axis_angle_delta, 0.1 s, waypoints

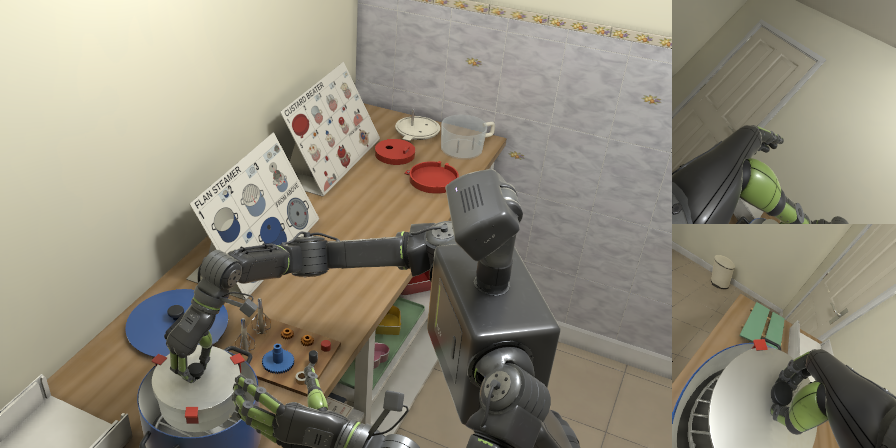R 611 -57 208, -1 -1 -100, 79 61 -1, 16, tips 15 28 124, 23 63 125, 5 55 125, -10 43 56, -22 42 51. L 465 266 499, 33 -94 0, -92 -32 -24, 96, tips 15 12 123, 21 -106 124, 4 -106 125, -13 -107 122, -28 -104 102. Base. Camera 516 1123 1400, -13 -80 -58, -99 16 1

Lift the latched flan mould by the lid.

right position: 0.3 0.3 -1.9; rotation: 0.22 -0.04 0.97 1.7; gripper: 0.1; thumb: 0.2 2.0 -0.6; index: -0.2 -1.3 -0.4; middle: 0.0 -0.6 -0.3; ring: 0.0 0.0 0.0; little: 0.1 -0.2 0.1
left position: -0.1 -0.1 0.0; rotation: 0.33 -0.94 -0.09 0.1; index: 0.0 0.0 0.0; middle: 0.0 0.0 0.0
base: 0.0 0.0 0.0
